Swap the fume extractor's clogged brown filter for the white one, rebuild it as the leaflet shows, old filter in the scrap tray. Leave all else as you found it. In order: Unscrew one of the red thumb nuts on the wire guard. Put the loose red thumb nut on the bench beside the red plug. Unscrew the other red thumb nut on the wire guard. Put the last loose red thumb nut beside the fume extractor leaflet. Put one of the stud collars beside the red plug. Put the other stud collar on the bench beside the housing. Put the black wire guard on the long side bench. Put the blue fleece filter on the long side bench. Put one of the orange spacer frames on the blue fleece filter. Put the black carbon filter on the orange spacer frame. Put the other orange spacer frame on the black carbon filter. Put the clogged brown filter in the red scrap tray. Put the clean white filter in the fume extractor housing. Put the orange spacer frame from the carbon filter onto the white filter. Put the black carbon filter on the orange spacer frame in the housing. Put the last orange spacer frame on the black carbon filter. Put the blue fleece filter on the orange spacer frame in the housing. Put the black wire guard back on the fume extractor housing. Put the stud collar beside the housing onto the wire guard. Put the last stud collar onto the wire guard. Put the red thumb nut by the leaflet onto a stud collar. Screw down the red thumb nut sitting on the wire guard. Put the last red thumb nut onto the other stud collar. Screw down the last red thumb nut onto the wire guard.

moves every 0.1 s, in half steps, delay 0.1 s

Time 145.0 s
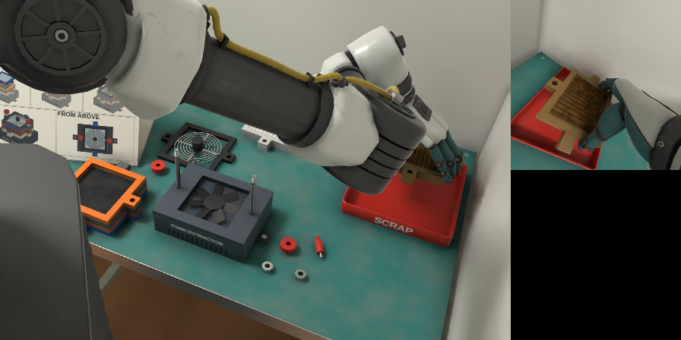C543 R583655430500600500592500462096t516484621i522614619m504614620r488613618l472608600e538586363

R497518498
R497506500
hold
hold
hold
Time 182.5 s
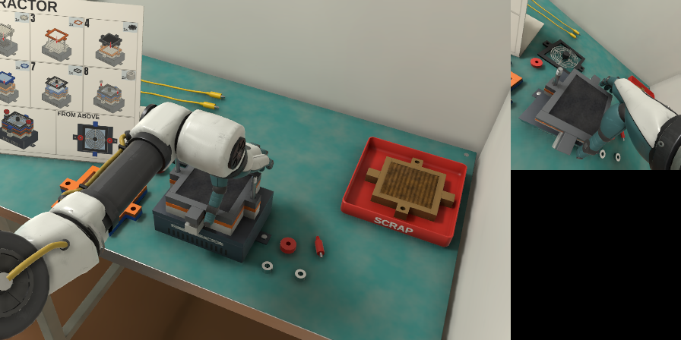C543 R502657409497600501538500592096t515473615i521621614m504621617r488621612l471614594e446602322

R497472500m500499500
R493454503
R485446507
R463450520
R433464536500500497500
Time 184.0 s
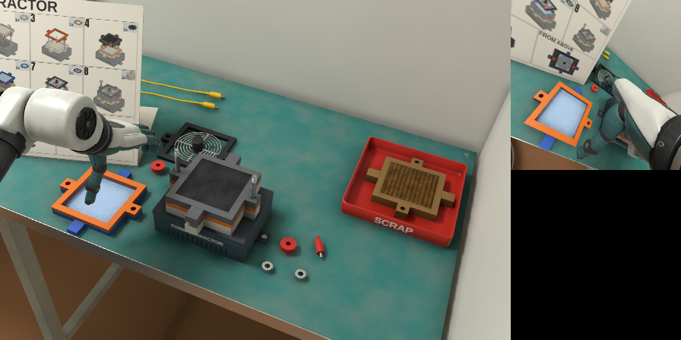C543 R452658417500600500539500592096t516473614i521620615m504620617r488621612l471617592e408623325

R491536499
R500520500
hold
hold
R499498502
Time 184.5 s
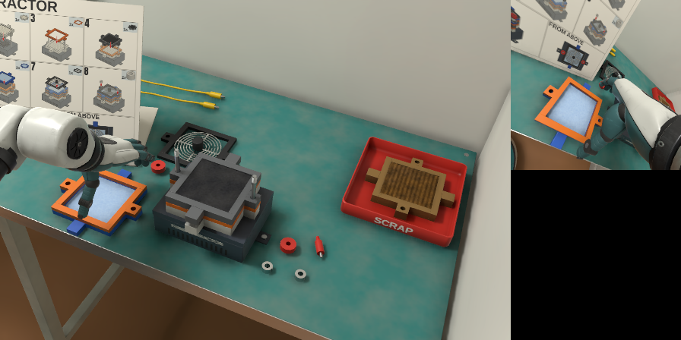C543 R450664416500600500539500592096t516473614i521620615m504620617r488621612l471617592e402624325

hold
R499498502
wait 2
R497508500
R498518503500502500500
R498532503
R498538503
R497538500
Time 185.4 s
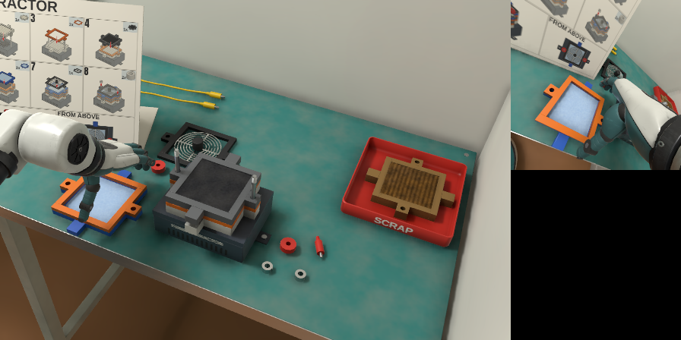C543 R450668416500600500539500592096t516473614i521620615m504620617r488621612l471617592e401624325

R499526502
R499514502
R499506502t499503502i500494504m500494504r500496504l500497503
R497504500t500511507i500490507m500491506r500492506l500495505
Rt500508504i500498501m500498500r500495504
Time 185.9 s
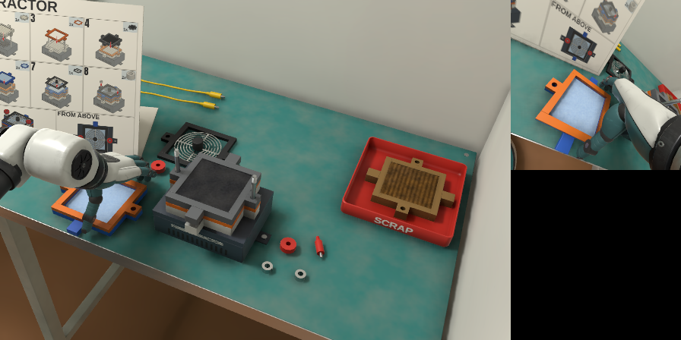C543 R450674416500600500539500592096t515473615i521619616m504619617r488620613l471616593e400624326

Rt501500500i500496502m500496502r500496503
Rt500500499i500495502m500498501r500493504l501493505
Rt500509503i499488505m500494503
Rt500521506i499485505m500492502
Rt501524506i499485504m500493501r500495501
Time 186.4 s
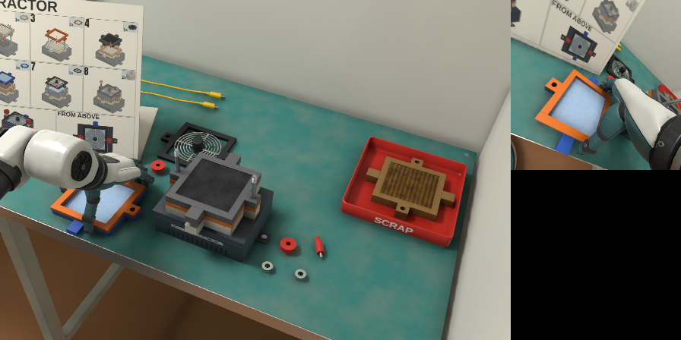C543 R449674417500600500539500592096t515478618i521612621m504613621r488611620l472607600e400624326

R498492499t500525506i500484505m500492502r500494502l500497502
R498478499i500483505
R499452502t498523505r501494502
R498420503t497523505m501491502
R500398503
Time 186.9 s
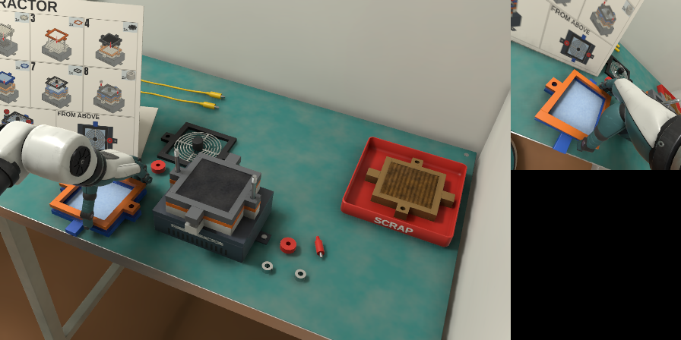C543 R449671416500600500540500592096t517482620i521612621m504611622r487611620l472604603e400624325

R502388501
R512386501
R527392497
R548402495
R569416490
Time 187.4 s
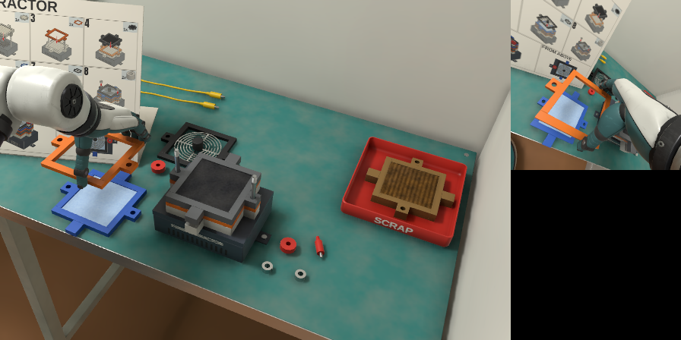C543 R452645416500600500540500592096t517482620i521612621m504611622r488611620l472603603e411622325

R587430488t496522505i500482506m500491502r500493502
R596448485
R602464484
R605482484502500501500t497522504m500492501
R605498484t498519504i500485504m500493501r500494502
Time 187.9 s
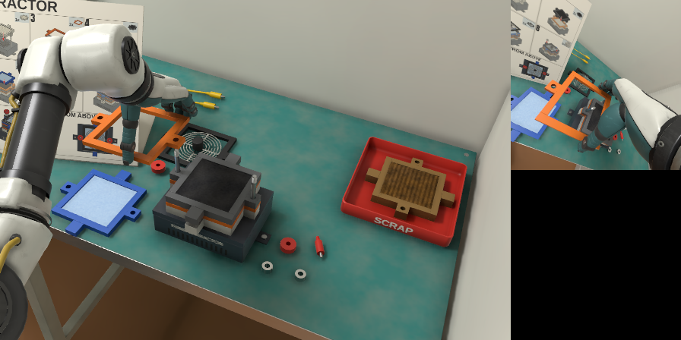C543 R474630413500600500539500592096t515481620i522611621m504611623r488611620l472603603e445600315

R606510485503498502500t498516503i500486504m500494501
R595520487t498514503
R579524490502500501500
R550530492t498516504i499484505m500492502
R522532496500500500500t498517504
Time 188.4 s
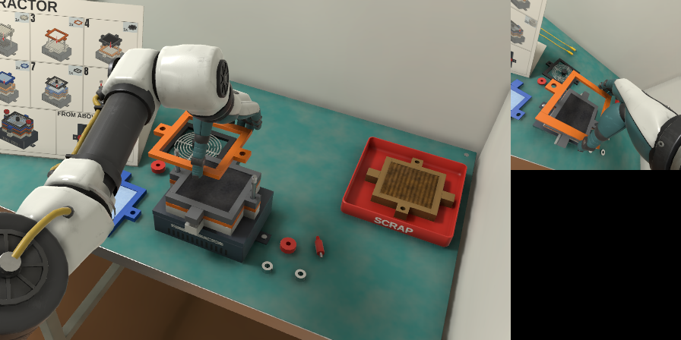C543 R498633409498600501538500592096t515481620i522612621m504612622r488611620l472603603e456587313

R503528500
R496514502r501493502
R497502500t498516503
hold
Rt498515503i500485504m501493501
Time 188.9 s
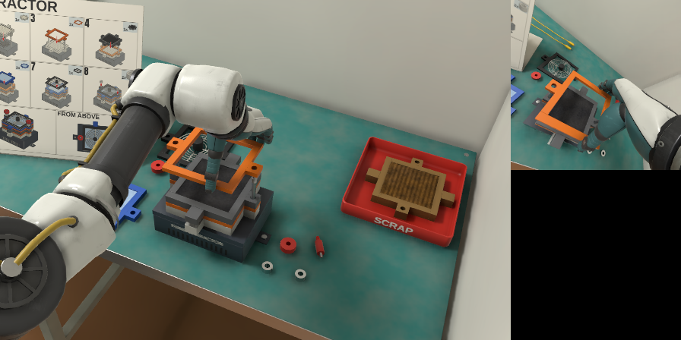C543 R501639409498600501538500592096t515481620i521612621m504611623r488611620l472603603e454591315

R497498500
hold
Rt497518503i500483505m500492501
R499500502500498503500t497520504i500482506m500491502
R499502504501498506500i500481506r500492502
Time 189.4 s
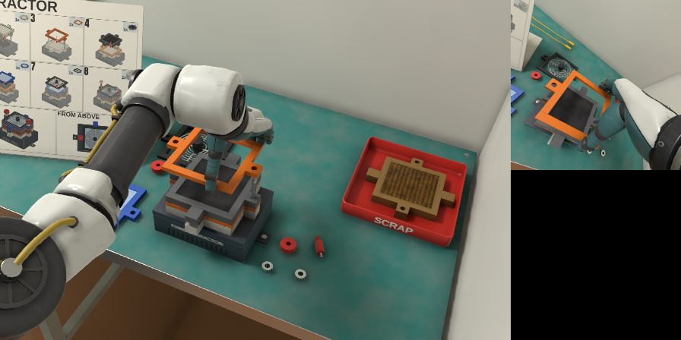C543 R501639409497600501538500592096t516482620i521612621m504612622r488611620l472603603e454591315

R500504503501498506500
R499502502
R497504500t496517504i500483505r500493502
R497506500t496516503m500492501
R497508500t496515503i500484504m500493501r501494502
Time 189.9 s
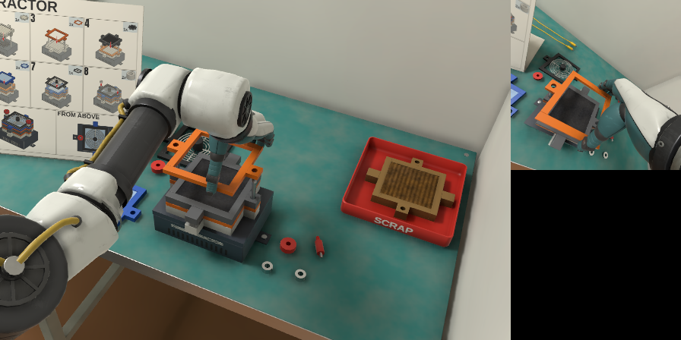C543 R501641409494600502537501593096t516481620i522612621m504611623r488611620l472603603e454592317

R497508500t497514503i500485504
R497508500t497513502
Rt497515503i499484505r500493502
R497500500t497518503i499483505m500492501
Rt497519504i499482505m500491502r500492502
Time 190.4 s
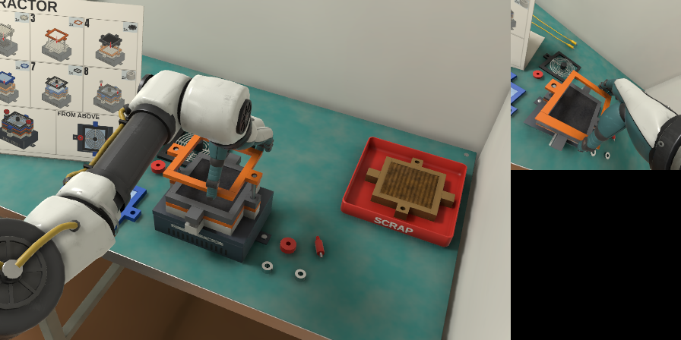C543 R501643409494600502537501593096t515481620i521612621m504611622r488611620l472603603e453594318

Rt497520504i500481505
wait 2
R498506499
R498520499497500500500
R497534500
R497542500
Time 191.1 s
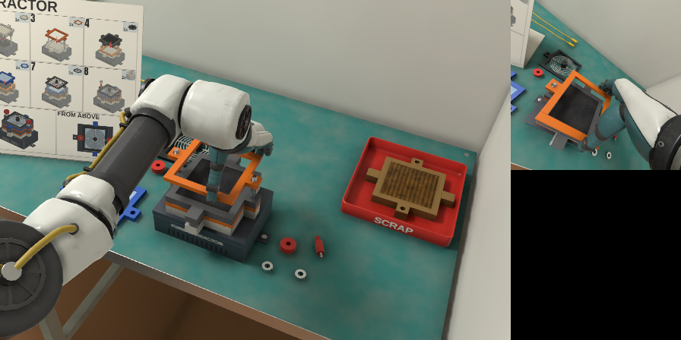C543 R501646409494600501537501593096t515481620i521611621m504611623r488610620l472603603e452595318

R499536502
R499524502t499516504i500486504m500493501r500495502
R497512500t499505502i500496502m500498501r500498501
R498504499t500499499i500501499m500501499r500501499l500501500
R498500499t500497498i500503498m500503498r500503498l500503498
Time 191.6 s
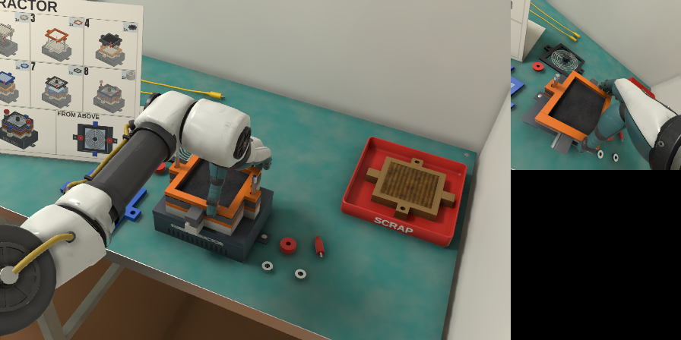C543 R501653409494600501537502593096t515480620i521612621m504612623r487611620l472603603e448600322

R498498499t498496497i500505496m500505496r500505497l500504497
Rt500493495i500508494m500509494r500510493l500511492
Rt498495496i500506495m500507495r500508494
Rt499498498i500503498m500504498r500505496
R497490500t501500500r500501499l499505496
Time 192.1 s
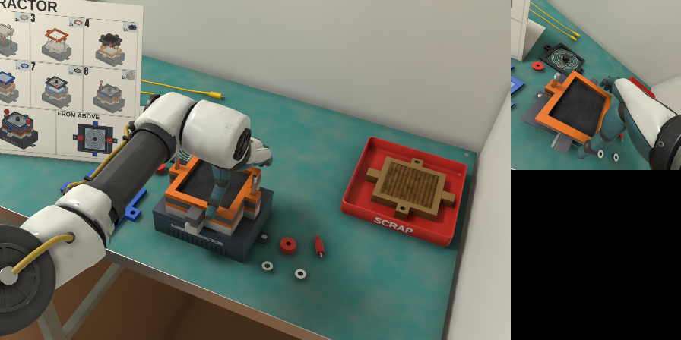C543 R502654409494600501537502593096t514473614i522620615m504620616r487621613l473611597e448600322

R497476500t501500500l499505496
R497454500t501500500
R498430499
R498426499l500501499
R497438500
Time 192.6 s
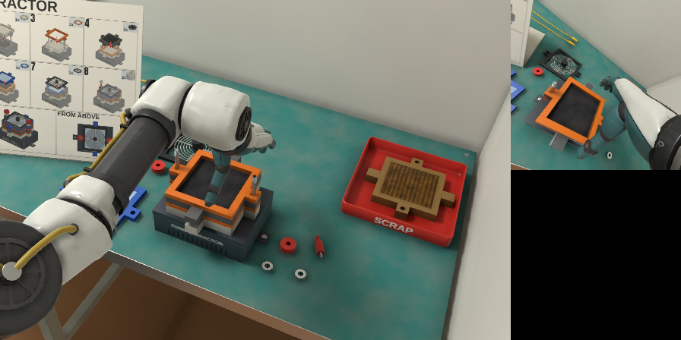C543 R502644409495600501537502593096t515473615i522620615m504621617r487621613l472617593e451596319

R497464500
R497482500
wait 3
Ri500499501
Rt500503502i500496503m501498501r500491503l500499501
Rt500508506i501491507m502493505r500457504l501480511
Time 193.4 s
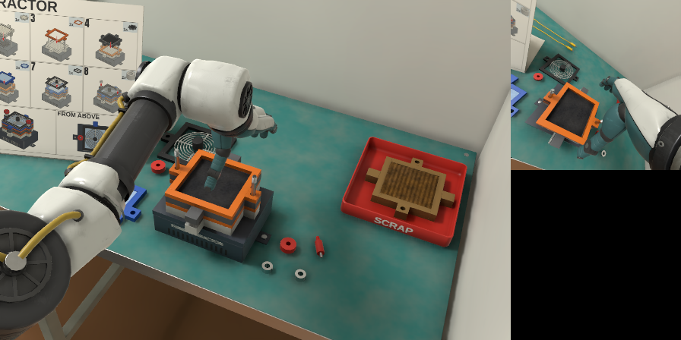C543 R501638409494600500537502593096t515473615i522620615m504621617r487621613l472617593e455590316

Rt502511507i502488508m502489507r501426479l504443509
Rt502511506i502489506m502488507r502432454l507426482
Rt500508503l505445457
Rr501490472l503477459
Rt499502501r501499493l500498480
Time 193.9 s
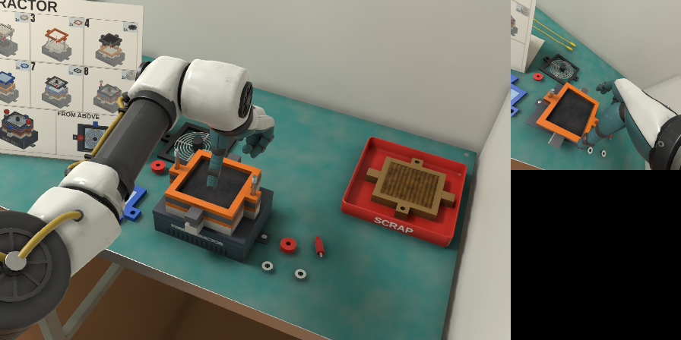C543 R501638409494600501537502593096t516486622i524607624m506608625r489541577l478541582e455590316

Rr501500498l501500497
Rt500505501i500497501m500497500r500500497l501500497
R488498503t500507501i500493501m500495500r500500497
R474498506498496499500t500506501i500494501m500495500
R446500513499490494500t500503501i500498501m500499500
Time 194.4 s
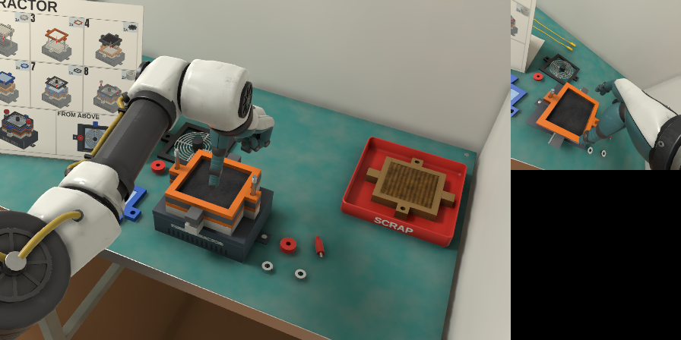C543 R501638409494600501537502593096t515492624i524603625m506604625r490540567l479539560e455590316

R419502521500484493500t500500501i500499500m500497500
R395504526500480493500i500499500
R385504526501478496500
R381506528501478496500
R384510528500478497500
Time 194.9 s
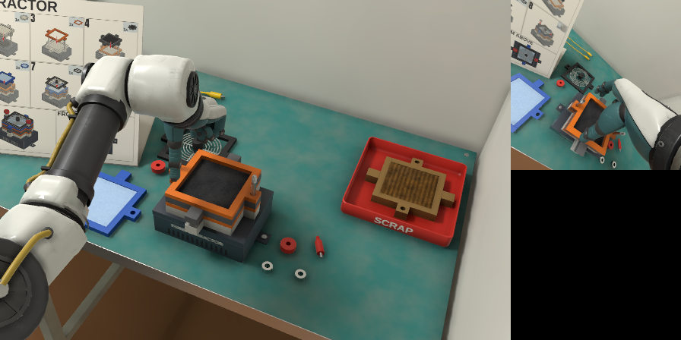C543 R482639414499600500525500597091t515494625i523599625m506600625r490540566l479539560e447599316

R401530525500482500500
R422558520500484500500
R452586512
R478598506500496500500
R494586501
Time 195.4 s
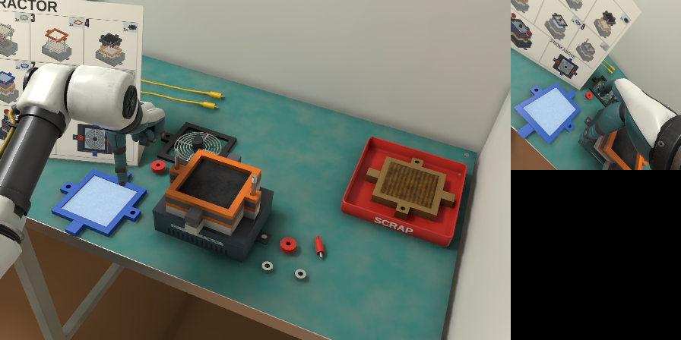C543 R460650419500600500511500599090t515494625i524599625m506600625r490540566l479539560e426616323

R498564499
R500532500500500500500
R497512500
R499500502
hold
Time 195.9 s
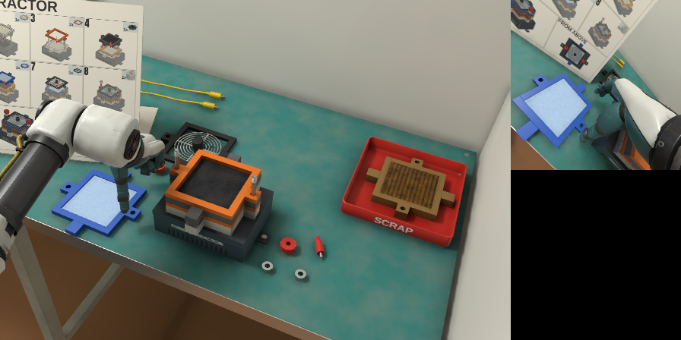C543 R459664419500600500510500599090t515494625i524599625m506600625r490540566l479539560e420619325

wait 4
R499498502
hold
hold
R497506500
R497518500500502500500
R497532498500504500500
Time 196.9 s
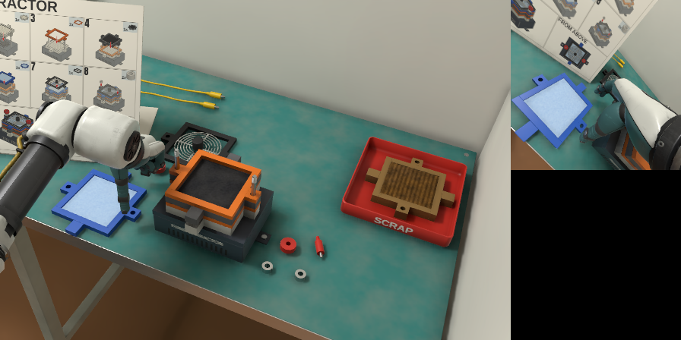C543 R459665419500600500510500599090t515494625i524599625m506600625r490540566l479539560e420619325

R497538498
R496536499
R497524500t500504500i500494500m500494500
R499514502t500510500i500488500m500488500
R499506502i500489500m500488500
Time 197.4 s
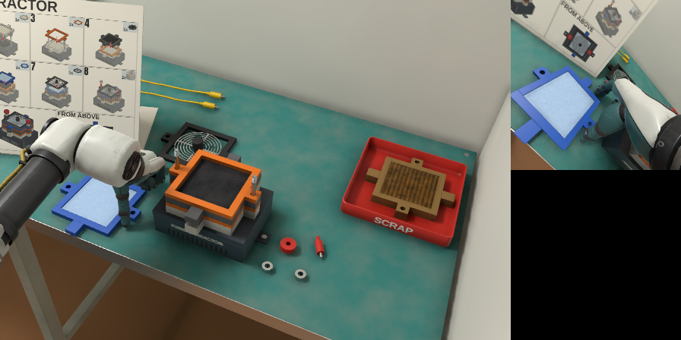C543 R459674419500600500512500599085t515496625i523596626m506597625r490540566l479539560e417620327

R499502502t500509499i500489500m500488500
R497502500t500502500i500498500m500499500
Rt500515501i500493500m500496499r500501498l500500498
Rt501528500i499487500m500492499r500500497
R498500499t502532499i499485500m500489499r500500497l501500497
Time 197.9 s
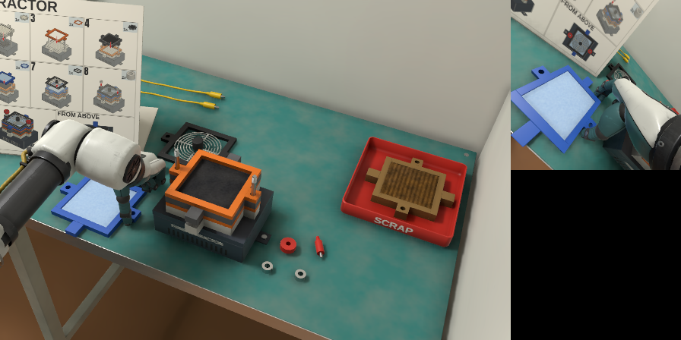C543 R459675419500600501512499599071t515502625i524590625m506586625r490540565l479539559e416621327

Rt502534496i499481499m500486498r500500497
Rt502532496r500500497l501501497
R499492502r500500497
R497478500r500500497l500500498
R497450500r500501497l500500498
